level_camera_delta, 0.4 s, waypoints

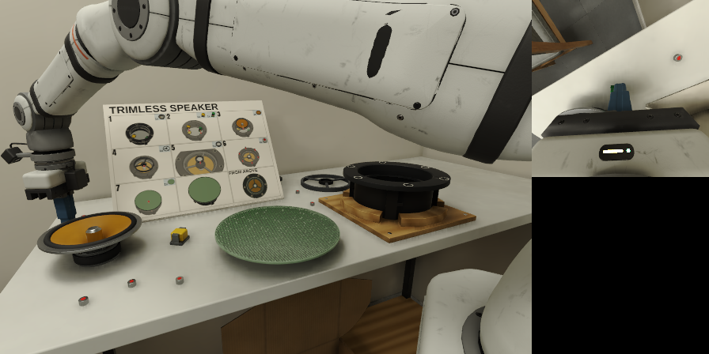R -406 242 536, 0 100 0, 1 0 100, 0. Camera 276, -1 27 96, 100 2 0

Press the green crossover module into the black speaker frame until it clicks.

R500490500500502500501
